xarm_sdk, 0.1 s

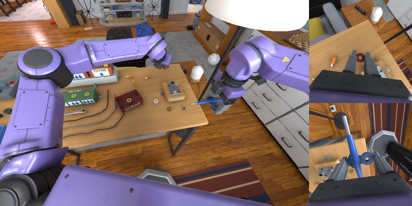R 446 -158 139, 0 0 -100, -94 -34 0, 70. L 680 68 116, 57 -20 -80, -32 -95 0, 24. Base. Head 10 54. Camera 142 43 516, 57 8 -82, 17 -99 2
right.set_servo_cartesian([446.5, -158.0, 139.3, -180.0, 0.1, -70.0])
right.set_gripper_position(632)
left.set_servo_cartesian([680.4, 68.0, 116.3, 179.8, -37.0, -18.8])
left.set_gripper_position(213)
base.move(0.0, 0.0, 0.0)
head.move(9.5, 53.9)

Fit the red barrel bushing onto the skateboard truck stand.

right.set_servo_cartesian([446.3, -157.8, 139.7, -179.9, 0.1, -70.0])
right.set_gripper_position(539)
left.set_servo_cartesian([617.2, 25.3, 132.6, 179.9, -36.6, -25.3])
left.set_gripper_position(0)
